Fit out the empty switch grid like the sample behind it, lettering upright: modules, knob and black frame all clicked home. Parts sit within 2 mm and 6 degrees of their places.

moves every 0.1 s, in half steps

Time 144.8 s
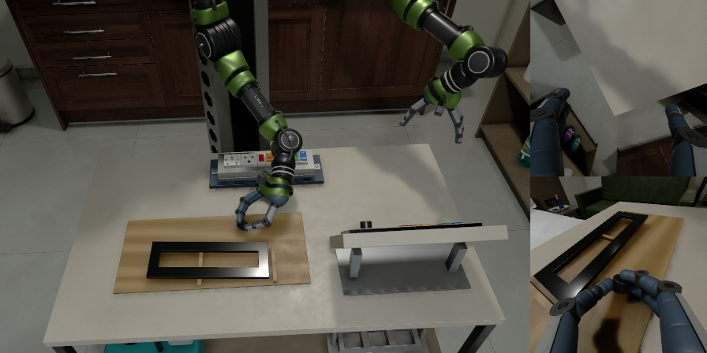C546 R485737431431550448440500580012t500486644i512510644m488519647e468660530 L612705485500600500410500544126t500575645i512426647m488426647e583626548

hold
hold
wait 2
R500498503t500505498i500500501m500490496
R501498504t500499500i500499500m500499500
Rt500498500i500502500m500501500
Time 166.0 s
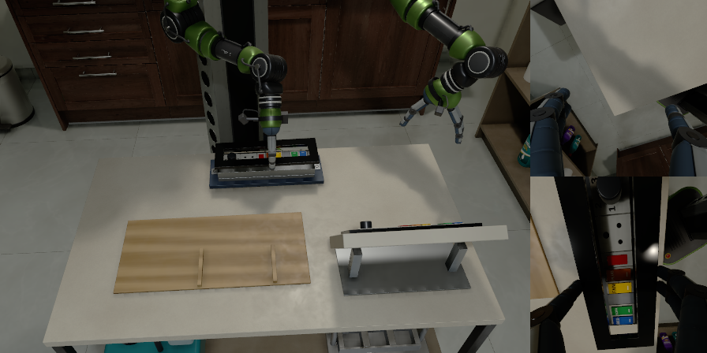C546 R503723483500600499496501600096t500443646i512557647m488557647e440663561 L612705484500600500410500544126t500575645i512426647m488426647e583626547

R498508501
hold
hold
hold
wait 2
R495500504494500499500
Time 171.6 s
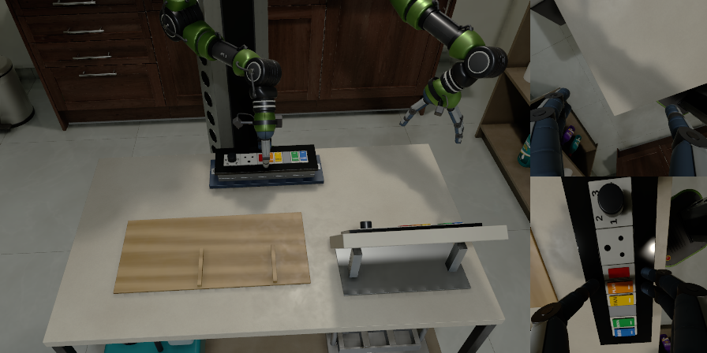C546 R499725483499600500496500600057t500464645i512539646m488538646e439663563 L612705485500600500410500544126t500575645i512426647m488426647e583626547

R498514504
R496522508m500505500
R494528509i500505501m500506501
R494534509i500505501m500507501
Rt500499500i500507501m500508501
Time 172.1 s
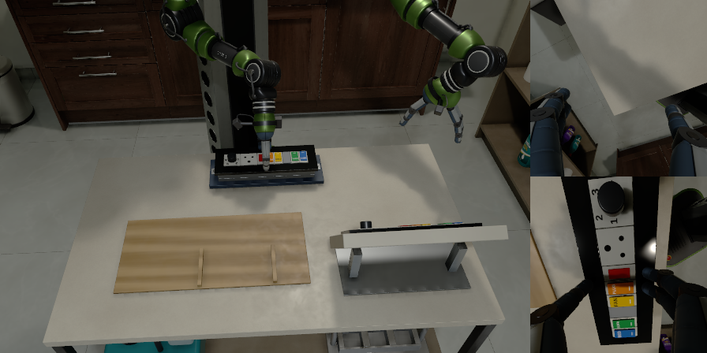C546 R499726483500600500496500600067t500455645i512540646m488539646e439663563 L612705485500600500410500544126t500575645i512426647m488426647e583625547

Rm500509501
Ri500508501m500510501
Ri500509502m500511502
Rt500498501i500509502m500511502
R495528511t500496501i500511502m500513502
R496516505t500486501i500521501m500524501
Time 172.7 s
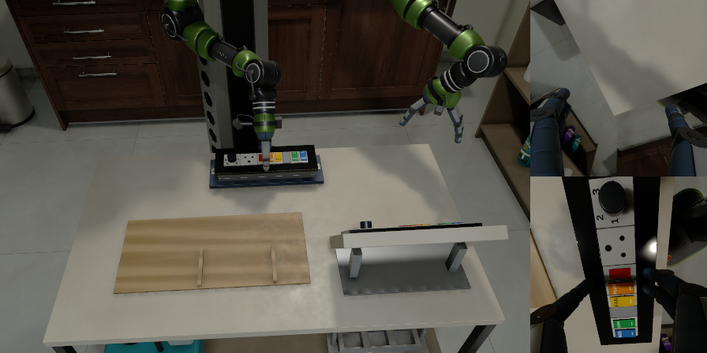C546 R499726483500600500496500600068t500456645i512541646m488540646e439663563 L612705485500600500410500544126t500575645i512426647m488426647e584625547

R498498501t500475500i500533499m500536498
R498476501t500471498i500541496m500543495
R498454504494500499500t500480499i500534492m500540490
R496430508484502492500t500491500i500508499m500508499
R492426513474504484500i500494503m500493504
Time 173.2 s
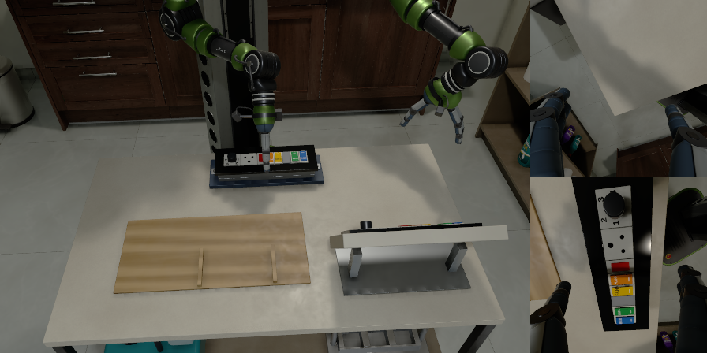C546 R499718483502600496496504600126t500424645i512583643m488584642e438663564 L612705485500600500410500544126t500575645i512426647m488426647e583626548

R487430519466504480500i500489504m500488505
R482434523464504477500t500501500i500493502m500493503
R476436532462500475500m500497501
R472436540465498476500
R472444540473496480500
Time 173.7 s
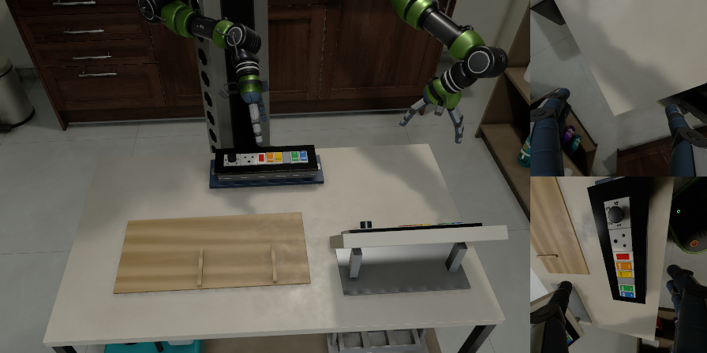C546 R495703488519594471500530595126t500425646i512574646m488575646e421656577 L612705485500600500410500544126t500575645i512426647m488426647e583626547

R478458534482496486500
R485474523491496491500
R491486514
hold
hold
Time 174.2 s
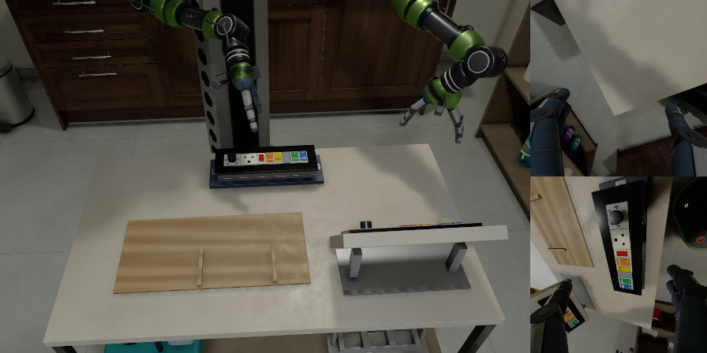C546 R492698492524591466500535594126t500425646i512574646m488575646e412650583 L612705485500600500410500544126t500575645i512426647m488426647e583625547

hold
hold
hold
hold
hold
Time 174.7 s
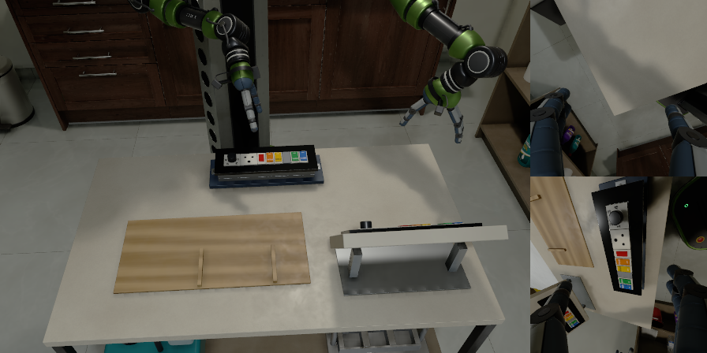C546 R492698492524591466500535594126t500425646i512574646m488575646e412650583 L612705485500600500410500544126t500575645i512426647m488426647e583626547

hold
hold
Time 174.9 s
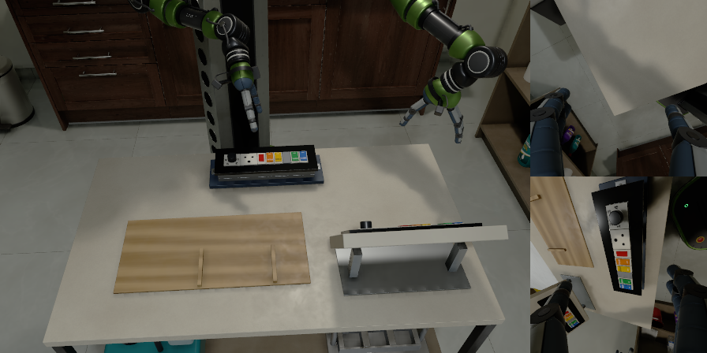C546 R492699492524591466500535594126t500425646i512574646m488575646e412650583 L612705485500600500410500544126t500575645i512426647m488426647e583626547

hold
R500498503
done
